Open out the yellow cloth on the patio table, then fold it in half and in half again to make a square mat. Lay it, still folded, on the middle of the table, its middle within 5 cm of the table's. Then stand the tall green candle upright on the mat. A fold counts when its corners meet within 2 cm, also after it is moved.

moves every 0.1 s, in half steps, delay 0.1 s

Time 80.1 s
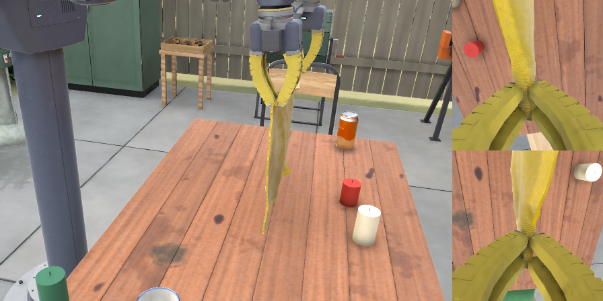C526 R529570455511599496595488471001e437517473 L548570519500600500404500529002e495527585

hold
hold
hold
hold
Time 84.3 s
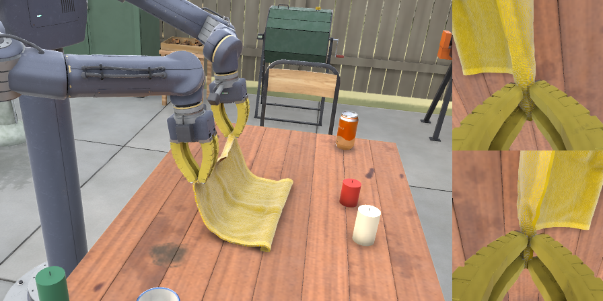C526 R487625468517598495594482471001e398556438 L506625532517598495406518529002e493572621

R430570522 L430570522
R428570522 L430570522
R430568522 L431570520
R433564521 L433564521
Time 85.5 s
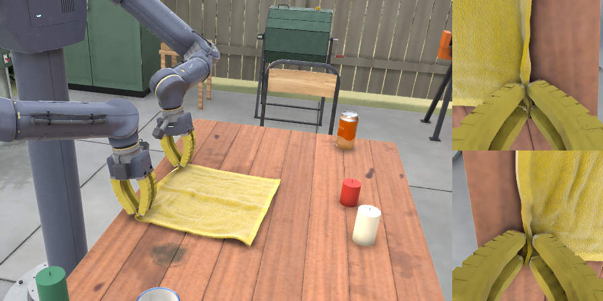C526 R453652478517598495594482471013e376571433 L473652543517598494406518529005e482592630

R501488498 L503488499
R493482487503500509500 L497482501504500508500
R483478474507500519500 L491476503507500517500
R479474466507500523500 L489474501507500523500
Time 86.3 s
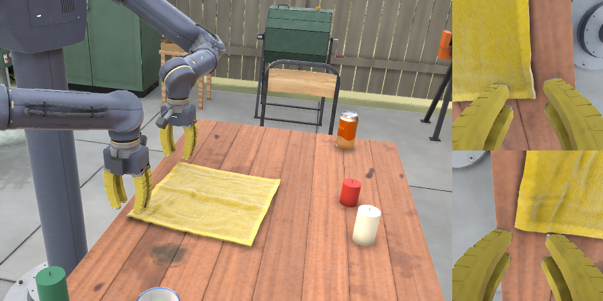C526 R448645472501600500596499471036e376563429 L470644543500600499404500529037e486585628

hold
R499502502
R498508514 L497512501e491514501
R495516530500502500500 L492526504500502500500e484524503
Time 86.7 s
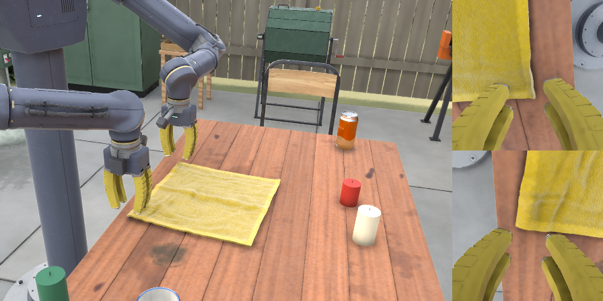C526 R448645472500600500596500470036e376563429 L470645543500600500404500529037e487585628

R492528539500504500500 L488538505500504500500
R491542537e505538518 L488540505
R493542523500502500500 L491536503500502500500
R499532510500502500463 L495526503500502500463
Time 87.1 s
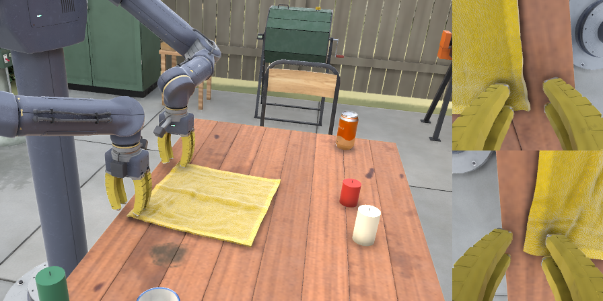C526 R447652479500600500595500469036e378570433 L468653544500600500405500531037e482591629

R506518500 L503514499
R509510497 L509506497
L509506499
R503506499 L504506499
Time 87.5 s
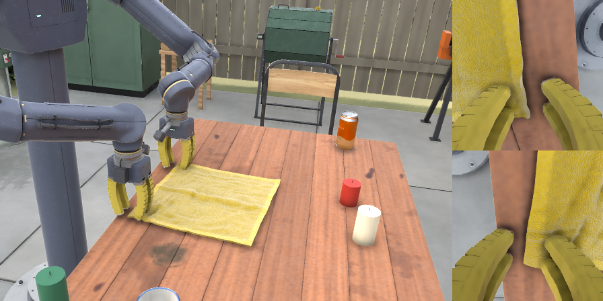C526 R448655479500600500595499468023e379571434 L469655544500600500405500532025e482592629

L500506500500500500500
R500506500
L500504500
R500502500
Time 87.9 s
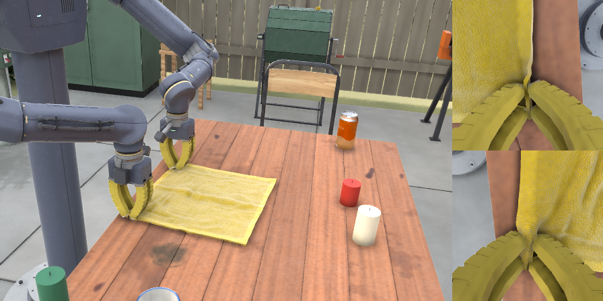C526 R448655479500600500595500468001e379571434 L469655544500600500405500532002e481592629

hold
L500500500
R500486500 L500486500
R500466500 L502468501
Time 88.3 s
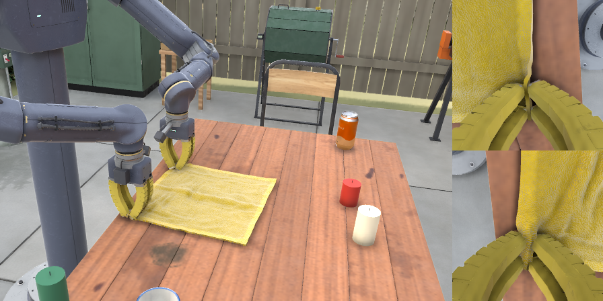C526 R448655479500600500595500468001e379571434 L469655544500600500405500532002e481592629

R500454500 L502454501
R500454500 L500454500
R501470498 L500468500
R501486498
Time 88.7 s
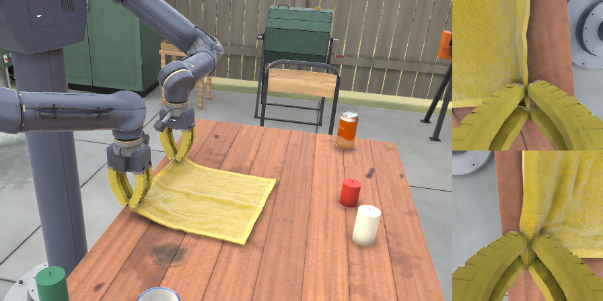C526 R448646479500600500595500468001e379566432 L469646544500600500405500532002e486587629

L500498500
hold
hold
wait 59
R511484497 L512484495
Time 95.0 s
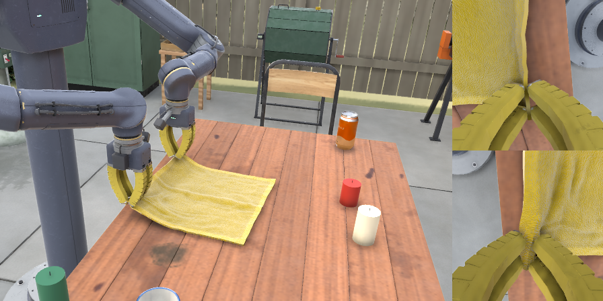C526 R448646479500600500595500468001e379566432 L469646544500600500405500532002e486586629

R527468494 L528468490e513480493
R548452488 L549452484e520468490
R562446482500498500500 L563446480e524460484
R574450477 L577450476e522458482
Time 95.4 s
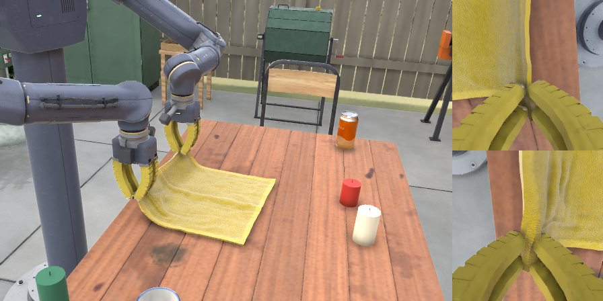C526 R453640478500600500595500468001e383563432 L475640542500600500405500532002e488583627

R586460474 L584460474e517466478
R591468472 L590468474500498500500
R592472472 L591472472
R591486472 L592486472
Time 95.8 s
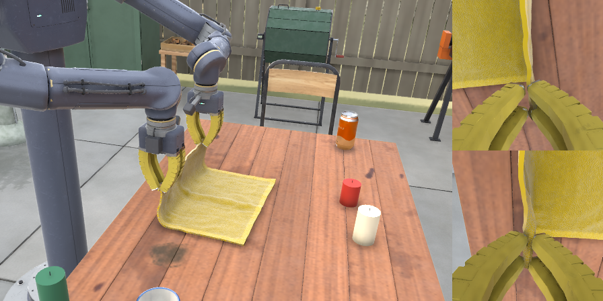C526 R473630472500600500595500469001e398555437 L494630536499600500405499531002e493573621

R592504472 L591506472
R590526474 L588526473
R586538474498498499500e566522565 L586538474
R584546474 L586544474
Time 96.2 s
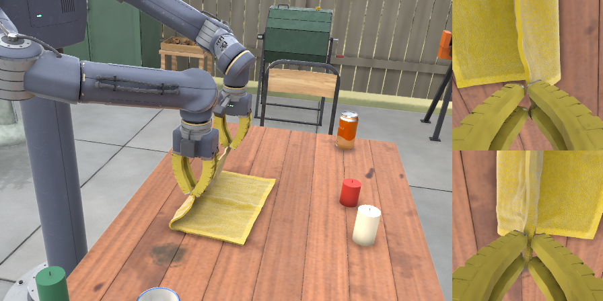C526 R490631467499600501595501469001e408555445 L511631531499600500405499531002e493572615

R581546475499500497500 L581546475
R567544479497500495500 L567544479499498497500
R551544485496500492500 L551544485
R537546489495500490500 L538546487
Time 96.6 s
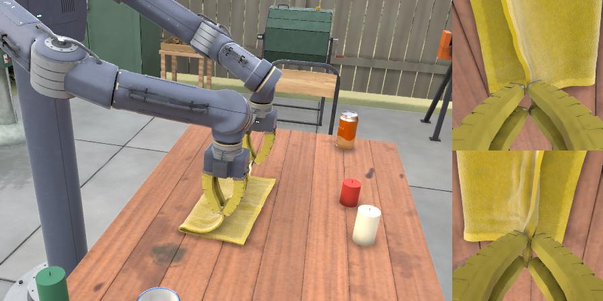C526 R506640462500600501595500470001e423559461 L527640526498600500405498530002e489573602

R530548491493500487500 L530546491
R526544491493498487500 L523544493
R521538494495498490530 L519536493499500496529
R512520495496500492500 L512520495
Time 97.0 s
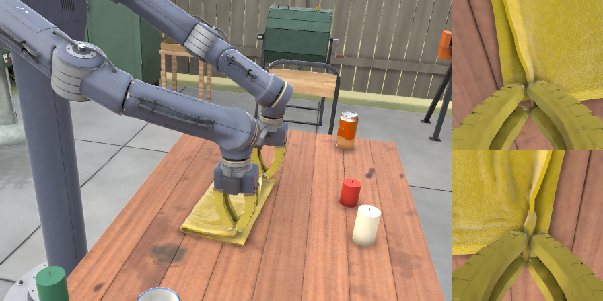C526 R513649460507600498595493470001e427564471 L534649524499600500405499530002e485573592

R505502497 L505504497501500498500
R501492496 L500494500
R500488500 L500490500
R499474502 L501478503
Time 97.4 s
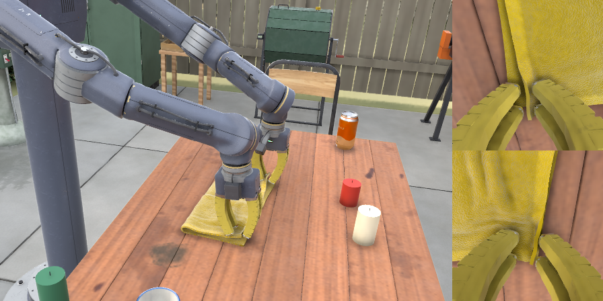C526 R515650459510599496595489470031e427565471 L536651523500600500405500530026e484572590

R500460500500502500503 L500464500500500500540
R498452499502506501500 L501450504500500500540
R496454501502512501500 L505444516500500500538
R492468498502524501500 L515444540
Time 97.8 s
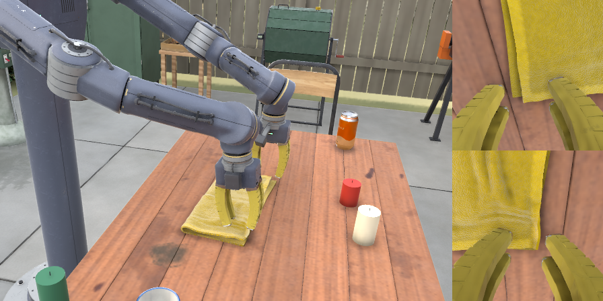C526 R515643459510599496594489469036e426561467 L536644524500600500405500530055e487571593

R490488499503532503500 L521452565
R488502498503536503500 L526458584
R488502498504536501500 L527460588
R486502498502538501500 L527458588
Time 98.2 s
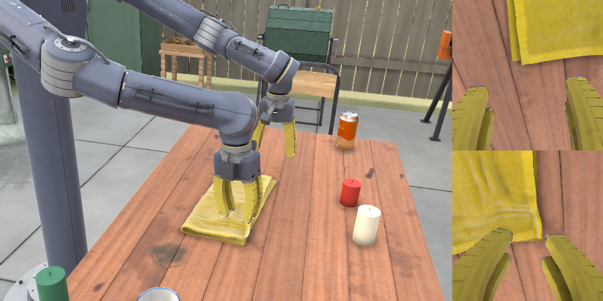C526 R513639459508600496584491447036e424560463 L540632538501600500405501530081e494569613

R488502498502538501500 L527456588
R489502501502536501500 L528456591
R490502499504536501500e494510498 L528458591499502502500
R490502497503538503500e494512500 L529458589
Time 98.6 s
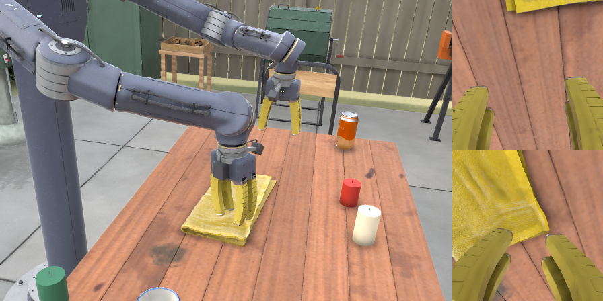C526 R510640459506600495567492426036e422561462 L546623557500600500405500530081e497565630

R488502498503538503500 L527458588
R488500498502536501500 L526460584
R488502498502536501500 L524462579
R488502498502536501500 L519470560
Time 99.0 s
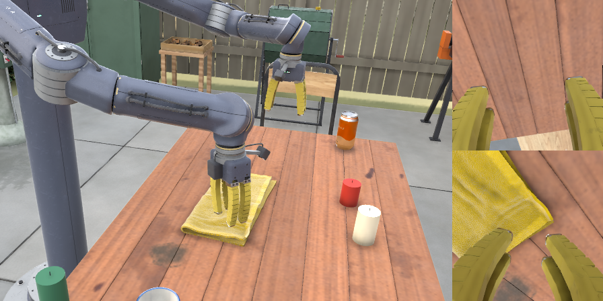C526 R508640458504600496547495412036e421562461 L551615573500600499405500531081e498561641

R490502499504536501500 L512480542
R490500499504538501500 L507492519
R490500499501538503500 L504498508
R488502498501536503500
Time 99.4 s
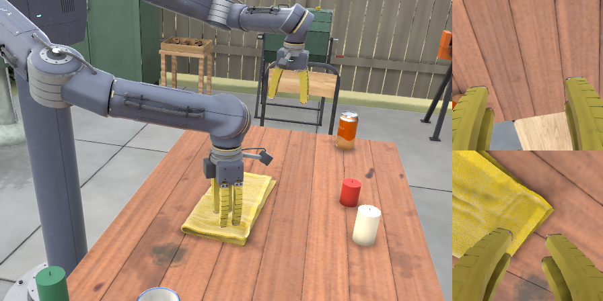C526 R506640458503600497522497402036e419563460 L554611582500600499405500531081e499558649

R488502498502536501500
R488502498504536501500
R488502498504536501500
R490502499502536501500
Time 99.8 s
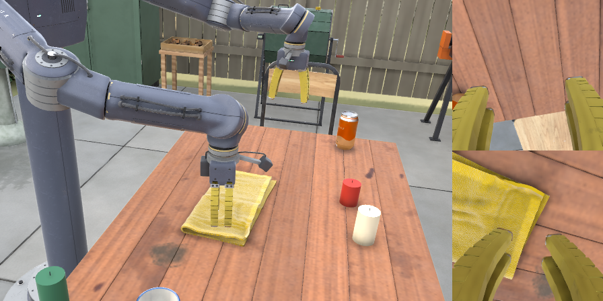C526 R503641458501600499492499400036e417565458 L554611582500600500405500531081e499558648

R490502499502534501500
R492510500501526503500
R494518498501516503500
R498514499500508500500
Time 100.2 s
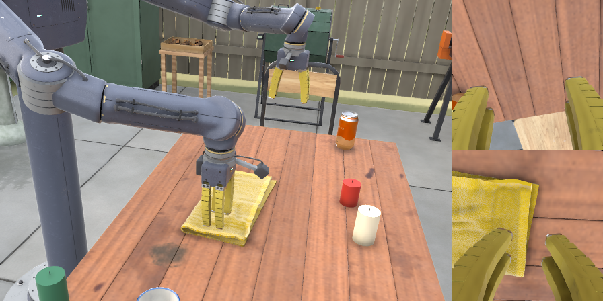C526 R501642457500600500470500404036e416567458 L554611582500600500405500531081e499558648

hold
hold
hold
L498506487500490500460
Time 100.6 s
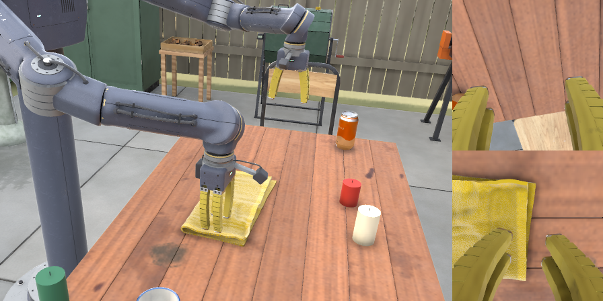C526 R501643457500600500468500405036e416567458 L554611582500600500405500531081e499558648

L494512471500478500460
L490522453500462500460
L486528439503450499500
L484532430502444501464
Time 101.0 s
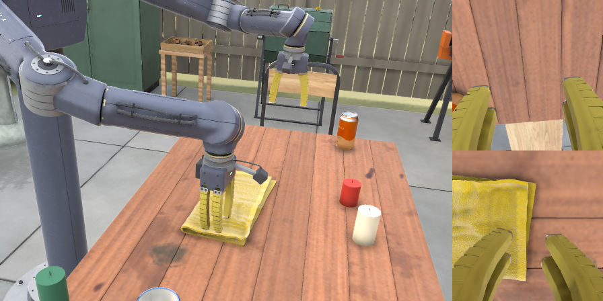C526 R501643457500600500468500405036e416567458 L553613577500600500401500516071e499559644

L485530426500442500500
L485532426498440499500
L483532426501440498500
L483534426501440498500
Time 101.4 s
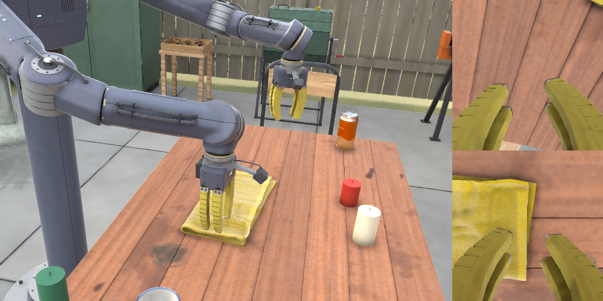C526 R501643457500600500468500405036e416567458 L550620562499600500403499474037e499561631

L483532426500440500500
L485534428500440500500
L485532426498440499500
L483534426499440497500
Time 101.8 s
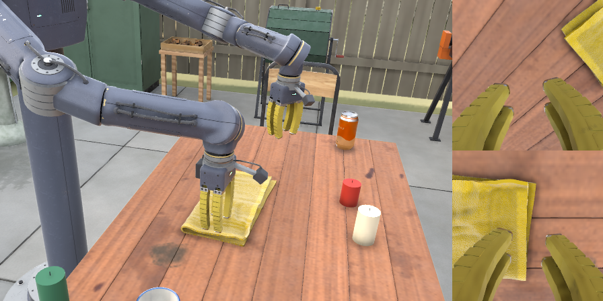C526 R501643457500600500468500405036e416567458 L547627547499600500424500435037e497563616

L483536428501440498500
L485542434500446500500
L488548444500454500500
L493550469501472498500
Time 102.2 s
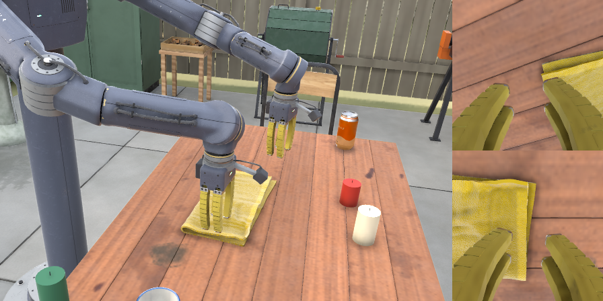C526 R501643457500600500468500405036e416567458 L543635531499600500457500410037e492564600

L498542487
L502524501
L500508500
L500500500498500499500
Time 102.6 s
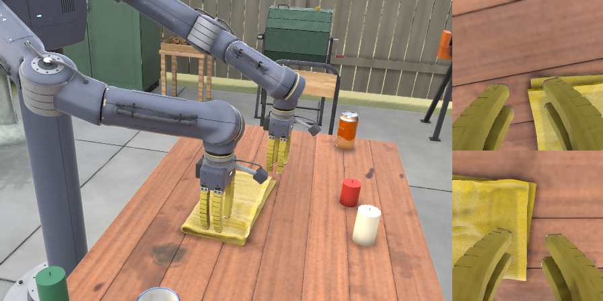C526 R501643457500600500468500405036e416567458 L542643527500600501469501405037e488566592

R499500502
L497502501
L482508505502496501500
L465518512504492499500
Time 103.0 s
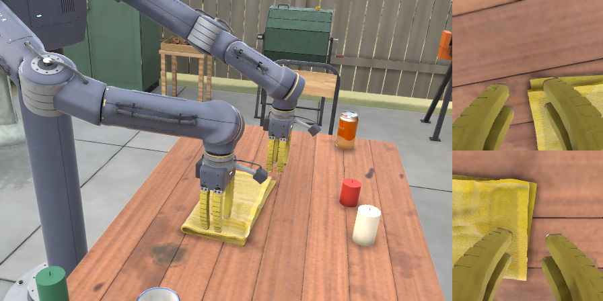C526 R501643457500600500468500405036e416567458 L542643527500600500469500405037e488567593

L455532515504490499500
L457542516504490499500
L472542510
L489532501502498501463
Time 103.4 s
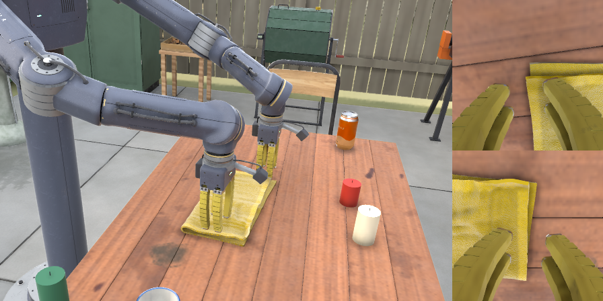C526 R501643457500600500468500405036e416567458 L534649530501600503475503403037e488573599

L498518493500500500500
L497506489
L498504493
hold
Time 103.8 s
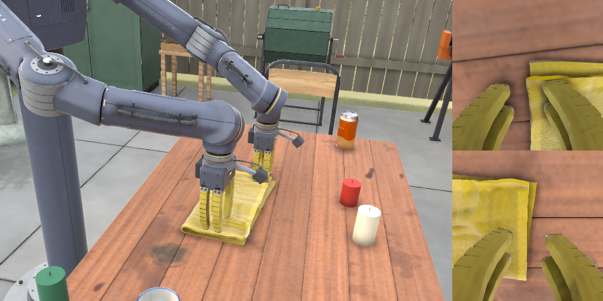C526 R501643457500600500468500405036e416567458 L533653529501600503476503403036e486575598

hold
L501504503
hold
hold
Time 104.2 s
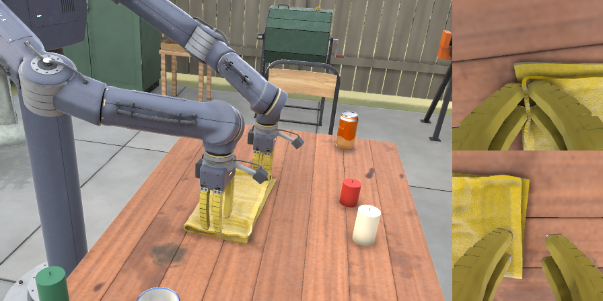C526 R501643457500600500468500405036e416567458 L533654529501600503476503403001e486575597

hold
L500500500
L505492497
L511484493
